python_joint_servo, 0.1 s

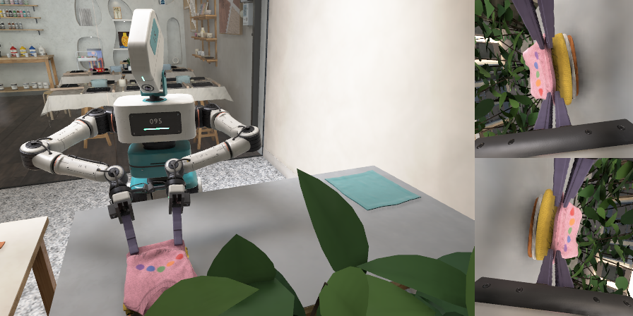R joints 83 33 -97 103 29 -56 -9, 639 -67 874, 78 22 -58, 58 7 81, 7. L joints 87 24 -102 103 28 -74 9, 622 61 873, 81 -1 -58, -58 -8 -81, 7. Torso joints 287. Base. Camera 1424 81 1478, -90 18 -38, 20 98 0
right.servo_j([1.444, 0.584, -1.688, 1.790, 0.499, -0.975, -0.163])
right.gripper.move(0.007)
left.servo_j([1.520, 0.415, -1.787, 1.790, 0.492, -1.285, 0.158])
left.gripper.move(0.007)
torso.move(0.287)
base.move(0.000, 0.000, 0.000)

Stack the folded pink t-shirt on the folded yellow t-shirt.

right.servo_j([1.445, 0.588, -1.689, 1.802, 0.507, -0.984, -0.165])
right.gripper.move(0.025)
left.servo_j([1.517, 0.416, -1.788, 1.803, 0.488, -1.294, 0.166])
left.gripper.move(0.025)
